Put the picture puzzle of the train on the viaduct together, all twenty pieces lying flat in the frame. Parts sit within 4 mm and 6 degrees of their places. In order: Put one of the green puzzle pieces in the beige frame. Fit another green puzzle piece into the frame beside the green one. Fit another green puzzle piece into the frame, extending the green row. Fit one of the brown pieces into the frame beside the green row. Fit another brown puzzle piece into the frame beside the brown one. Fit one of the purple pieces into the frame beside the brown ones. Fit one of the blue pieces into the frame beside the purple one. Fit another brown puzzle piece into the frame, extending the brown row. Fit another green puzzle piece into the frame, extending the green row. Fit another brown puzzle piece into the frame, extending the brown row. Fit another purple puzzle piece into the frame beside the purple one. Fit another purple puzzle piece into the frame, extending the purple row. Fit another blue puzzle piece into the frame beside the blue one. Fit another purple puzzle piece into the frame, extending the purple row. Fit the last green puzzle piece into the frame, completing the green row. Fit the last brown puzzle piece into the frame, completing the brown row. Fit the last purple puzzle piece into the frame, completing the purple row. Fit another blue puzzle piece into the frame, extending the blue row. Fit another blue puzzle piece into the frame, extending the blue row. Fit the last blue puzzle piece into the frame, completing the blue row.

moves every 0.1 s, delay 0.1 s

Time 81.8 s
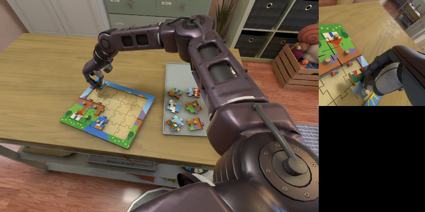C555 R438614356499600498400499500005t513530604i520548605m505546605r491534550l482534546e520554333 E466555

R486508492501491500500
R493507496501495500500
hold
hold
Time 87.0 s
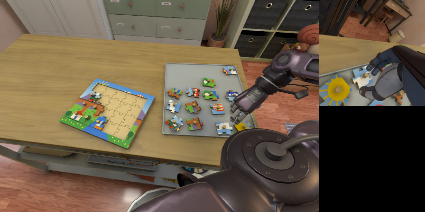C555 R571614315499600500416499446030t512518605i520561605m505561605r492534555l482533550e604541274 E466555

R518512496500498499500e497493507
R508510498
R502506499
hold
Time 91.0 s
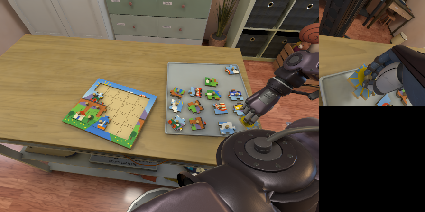C555 R577614314499600500417499444005t512530604i520549606m505547605r492535550l482534546e601535274 E465555

B528552501
B529553500
B528552500
B525547500
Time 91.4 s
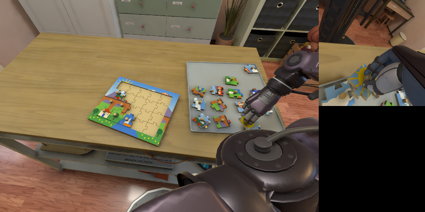C555 R577614314500600500417500444005t512530604i520549606m505547605r492535550l482534546e603535274 E466555

B521538501
B516528500
B508515500
hold
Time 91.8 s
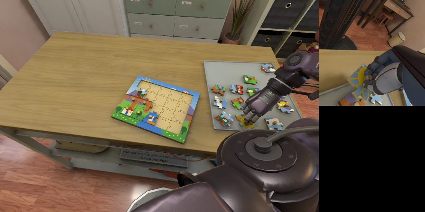C555 R578614314500600500417500444005t512530604i520549606m505547605r492535550l482534546e604535275 E466555

hold
hold
hold
hold
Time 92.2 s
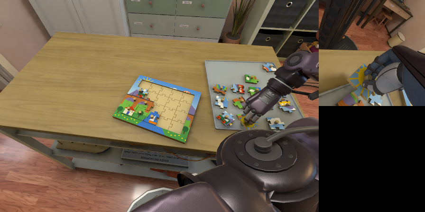C555 R578614314499600500417500444005t512530604i520549606m505547605r492535550l482534546e602535275 E466555

hold
hold
hold
R495498502500501500500
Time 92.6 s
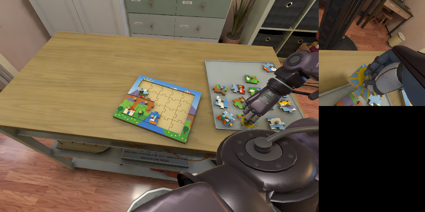C555 R578614314500600500417500444005t512530604i520549606m505547605r492535550l482534546e603535275 E466555

R491497504500502500500
R483497509500504500500
R475498513500506500500
R465498519500510500500
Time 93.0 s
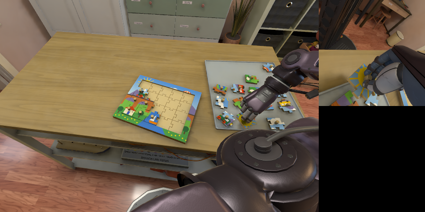C555 R575613316500600500416500446005t512530604i520549606m505547605r492535550l482534546e603535276 E466555

R459499523500513500500
R453499526500517500500
R451499527500520500500
R453499526500521501500t501504499i500497498m500498499
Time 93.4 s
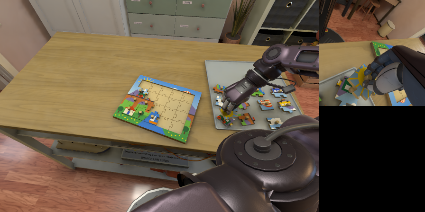C555 R560613324500600500408500462005t512530604i520549606m505547605r492535550l482534546e601538282 E466555

R457499524500521501500t501506498i500496498m500497499
R461500522500521500500r500500499
R463500520500522500500
R465500519500522501500l500500499
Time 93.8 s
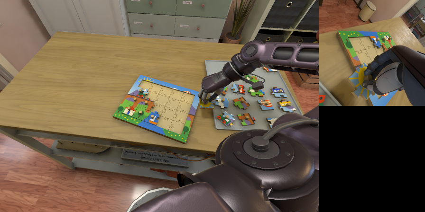C555 R542613335500600499401500490004t513531604i520548605m505547605r492535550l482534546e598542290 E466555

R467499518501521501500
R469499517501521500500
R471500516500521500500
R471500515500522500500
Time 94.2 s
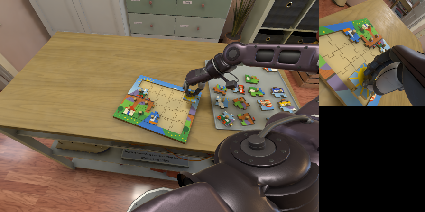C555 R528613343499600500403499523004t513531604i520548605m505547605r492535550l482534545e594546298 E466555

R472500514500522501500
R473499513500522501500
R474499513500521501500
R475499514500521500500
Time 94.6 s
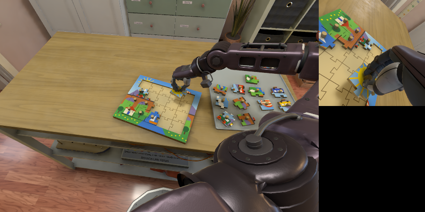C555 R517613349498600499414499551004t513531604i520548605m505547605r492535550l482534545e590551304 E466555

R476500514500522500500
R476500513501522500500
R477499512501522501500
R477499512501522501500
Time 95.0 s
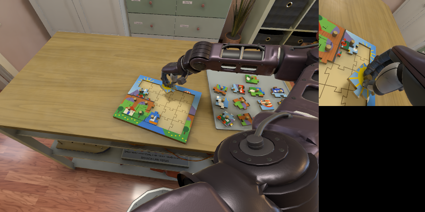C555 R509613354498600500430499571004t513531604i520548605m505547605r492535550l482534545e585556309 E466555

R478499512500522501500
R478500511500521500500
R479501510500521500500
R480501510501521500500e471514516
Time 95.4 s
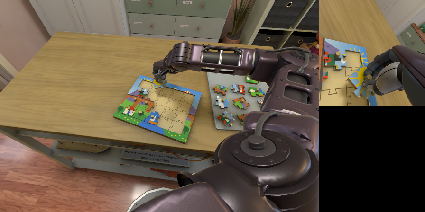C555 R500613359497600501454498589004t513531604i520548605m505547605r492535550l482534545e576564316 E466555

R480501510501521500500e468512516
R480502510500521500500e467507516
R480504509500521500500e468495517
R482504508500520500500e467478519
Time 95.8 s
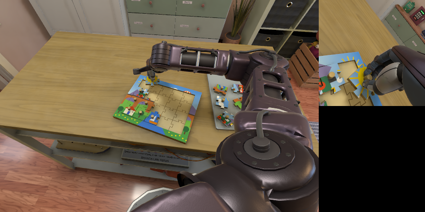C555 R492614364498600502482498598004t513531604i520548605m505547605r492535550l482534545e564569323 E466555

R485505507501518500500e470471517
R489505506501515500500e474473513
R493506504500512500500e480483508
R496505501500508500500e486489505
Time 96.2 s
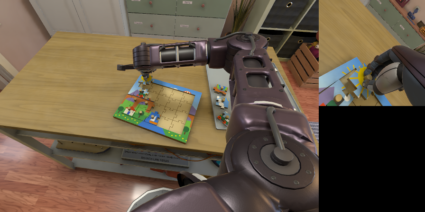C555 R486616368498600503509497600004t513531604i520548605m505547605r492535550l482534545e550558331 E466555

R498504500500505500500e491494503
hold
hold
R500499498
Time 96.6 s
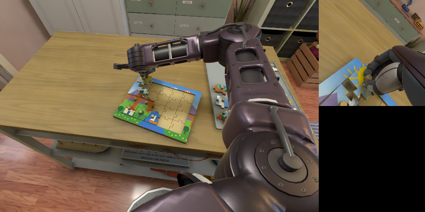C555 R485617368498600503516497599004t513531604i520548605m505547605r492535550l482534545e547556331 E466555

hold
Rt502505499i499496499m500497499
hold
hold
R500499498
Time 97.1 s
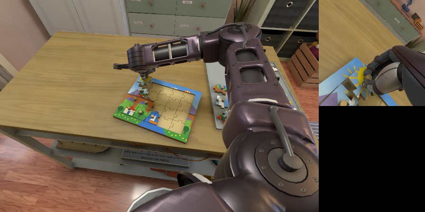C555 R485617368498600503516498599004t514530605i520548605m506546605r492535550l482534545e547556331 E466555

hold
R500499498
hold
hold
R500500500498493498500e502492500
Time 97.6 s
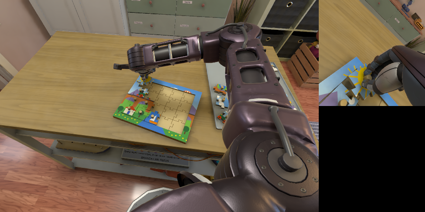C555 R485617368498600503516498599004t514530605i520548605m506546605r492535550l482534545e548556331 E466555

R500501501496487496500e500483501
R500503500497489497500
R500507499t499505498i499497499l501500501e497494501
R500510499e496499501
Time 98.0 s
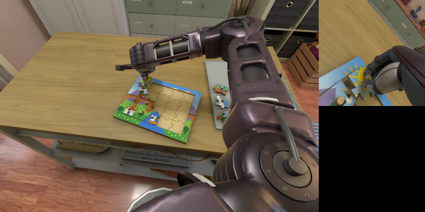C555 R486618368502600499504501600004t514530605i520548605m506546605r492535550l482534545e548552331 E466555

R500510499e498504500
R499508499
R500506499t500505499m499499499
R500505499r500500501
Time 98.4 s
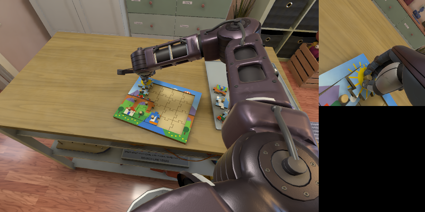C555 R486623368502600499503501600005t513530604i520548605m506546605r492535550l482534545e547554332 E466555

R500504499
R500505499500502500500
R500506499500504500500
R500507499t501505499i499496499m500497499
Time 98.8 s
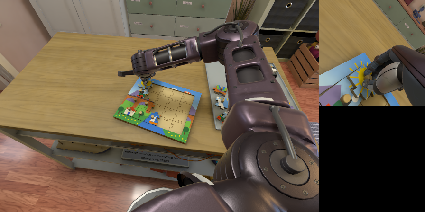C555 R485625369501600499504501600004t512531604i520549605m505547605r492535551l482534546e546555332 E466555

R500507499499502499500r500500499
Rl500500499
R500506499500500499500
hold
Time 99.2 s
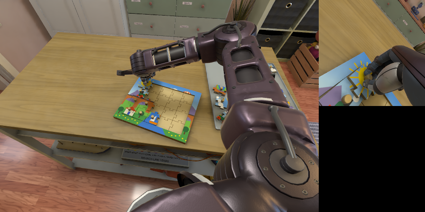C555 R485625369501600498507502600004t512531604i520549606m505547605r492535550l482534546e545555332 E466555

hold
R500501499
R500496499500500500500
R500491499
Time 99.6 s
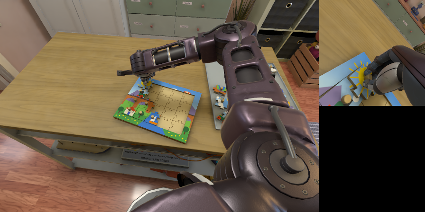C555 R486624368501600498507502600004t513531604i520549606m505546605r492535550l482534545e546555332 E466555

R500487498
R499486498t500504499m501499499r500500501l500500501
R499488499t500503499i499497499e499488501
R500493499m500499500r500500502l500500502
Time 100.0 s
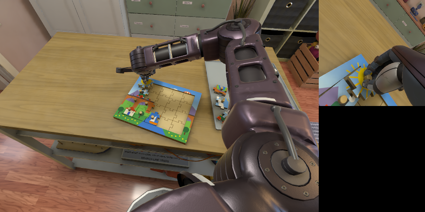C555 R486620368501600499507501600004t513530605i520548605m505546605r492535550l482534545e547554332 E466555

R500496499t500503499i500498499
Rt500504499
hold
Rt500505499i499497499
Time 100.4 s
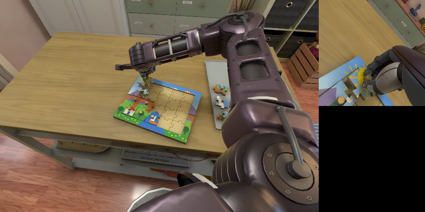C555 R486618368501600499507501600005t513530605i520548605m505546606r492535552l482534547e547550332 E466555

R499502499501501500500
R499506499503501499500t500504499
R499509499503501499500
R499510499t500503499i500498499
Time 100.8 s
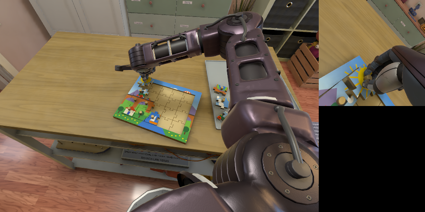C555 R486619368501600500508500600004t512530605i520549605m505546606r492535552l482534547e546551332 E466555

R499508499501500500500t500502499r500500501
R499507499m500499499l500499501
R500505499t501503499i499498500
R500505499t501506499i499497500m500498499
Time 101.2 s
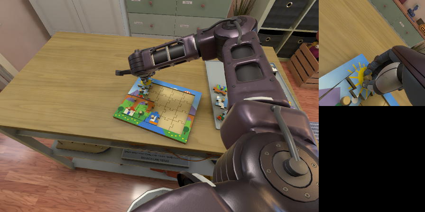C555 R485623368502600502508498600005t512530605i520548605m505546606r492535552l482534547e545553332 E466555

R500504499500501500500r500500499l501500499
R500504499500503500500
R500503499500504500500
Rt500504498
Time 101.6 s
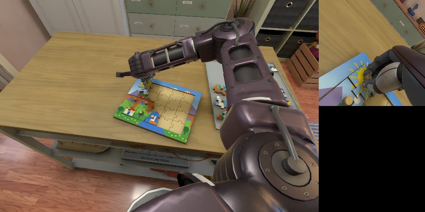C555 R485625368502600502510498599004t513531605i520549606m505546605r492535552l482533547e544554332 E466555

R499500499t500503499m500499500
Rt500502499i500498499
Rr500500501l500500501
Rt500502500
Rt500501500i499500500m500500499
R500498499t500499500i500501500m500501500r500500499l500500499
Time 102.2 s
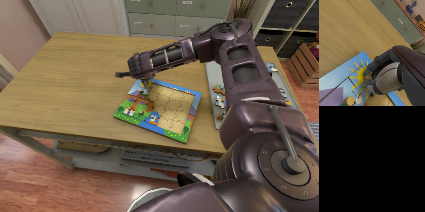C555 R485625368502600502512498599005t512530605i520549605m505546606r492534552l482533548e543555332 E466555

R500497499t500497500i500503500m500504500r500500499l500500499
R500496499t500495500i500505500m500505500
R499494499t500488500i499513500m500515500r500500502l500500501e500495500
R500490499t500490500i500510500m500512500e498488501
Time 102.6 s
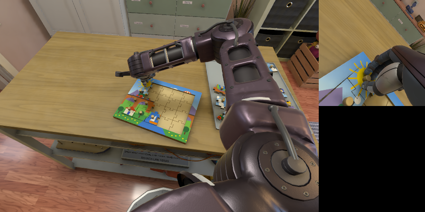C555 R485625368502600502512498599013t512526605i520552606m505550605r492534552l482533547e544554332 E466555

R503484498501501500500r500499502e502483501
R508478498500502500500i500501500m500502500r499500502l500500501
R521477498500505500500l500500501e517480496
R535481496500506500500l500500501e530482492
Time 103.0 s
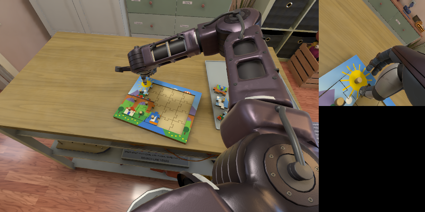C555 R488618368502600502513498599031t512518605i520561606m505561605r492534554l482533548e545549332 E466555

R548487495500507500500r500500501l500500501
R555492494499508500500
R557496495499509500500
R557499495499509500500l501500501
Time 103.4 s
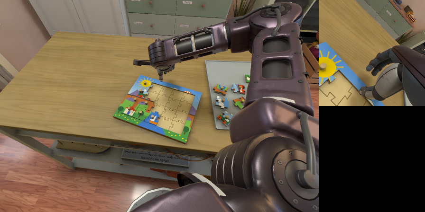C555 R510613366501600501525498597031t512517605i520561606m505561605r491534555l482533549e565545325 E466555

R556500494500508500500
R557500494500508500500
R558499495500509500500
R558499495500509500500
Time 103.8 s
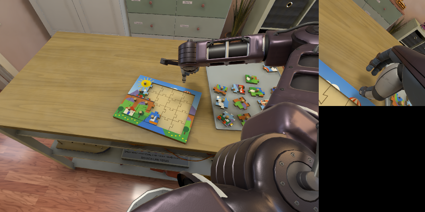C555 R530613364501600501535499594031t512517605i520561606m505561605r491534556l482533550e579548316 E466555

R557500495500509500500
R556501495500508500500
R552504495499508500500
R546506496500507500500
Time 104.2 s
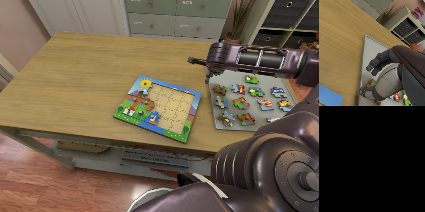C555 R553613362500600500546500589031t512517605i520561606m505561605r491534556l482533550e593553300 E466555

R536509497500506500500
R527511498500505500500
R515511499
R506510499500502499500
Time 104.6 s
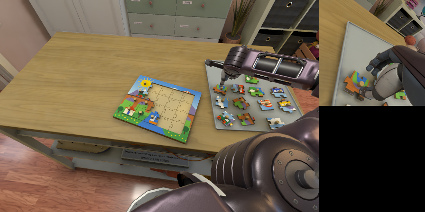C555 R567617361500600500553500585031t512517605i520561606m505561605r491534556l482533550e598555291 E466555

hold
R499502500
hold
hold
hold
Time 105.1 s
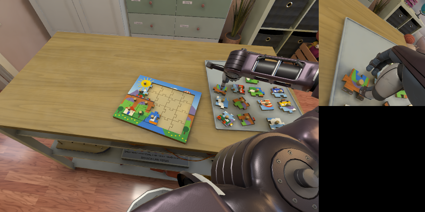C555 R568619361500600500554500584031t512517605i520561606m505561605r491534556l482533550e598555291 E466555

hold
hold
R498499500
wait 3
R500504500t500507500i500494500m500495500
R500510500
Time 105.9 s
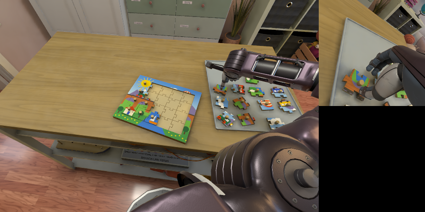C555 R568619361500600500554500584031t512517605i520560606m505561605r491534556l482533550e598555291 E466555

R500515500t500507500i500494500m500494500
R499516499t500506500i500494500m500494500
R499512500t500506500i500494500m500494500
R499508500t500506500i500494500m500494500
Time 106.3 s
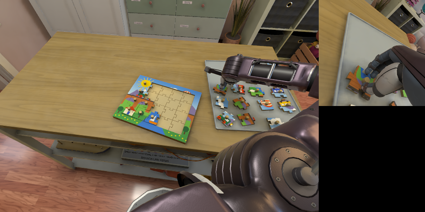C555 R568625361500600500554500584014t512526605i520553606m505553606r491534556l482533550e597555293 E466555

Rt500502499i500498499m500499499
R499501499t501507498i499495499m500496499r500500499l500500499
Rt501507498r500500497l500500498
Rm500496499
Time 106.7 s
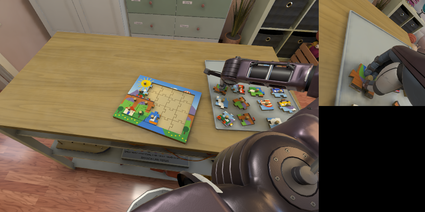C555 R568627361500600500554500584006t513531604i520548605m505549605r492534555l482533550e597555294 E466555

Rt500504499m500498499l500500498
Ri500498499r500500498l500500498
R499496500
R499492500r500501498l500501499
R499486499
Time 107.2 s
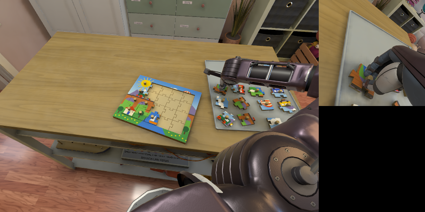C555 R568626361500600500554500584005t512531604i520547605m505549605r492534552l482533547e597555294 E466555

R499481499
R500481499
R500484500
R499490500
